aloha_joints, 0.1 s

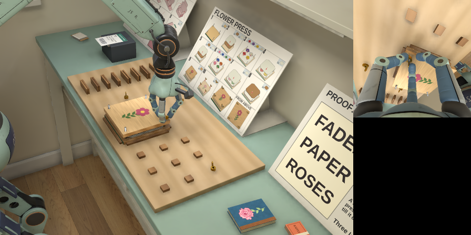R joints 13 39 91 3 43 165, 521 -118 880, 0 1 -100, -100 -1 0, 20, tips 0 -18 146, 15 9 147, -16 9 147. Torso joints 283. Base. Camera 161 -1090 1632, 31 75 -59, 93 -36 3
[0.220, 0.679, 1.596, 0.055, 0.742, 2.874, 0.14, 0.000, -0.018, 0.146, 0.015, 0.009, 0.147, -0.016, 0.009, 0.147, 0.283, 0.000, 0.000, 0.000]

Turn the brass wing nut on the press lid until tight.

[0.221, 0.676, 1.589, 0.054, 0.755, 2.682, 0.13, 0.000, -0.016, 0.146, 0.015, 0.010, 0.147, -0.016, 0.008, 0.147, 0.283, 0.000, 0.000, 0.000]
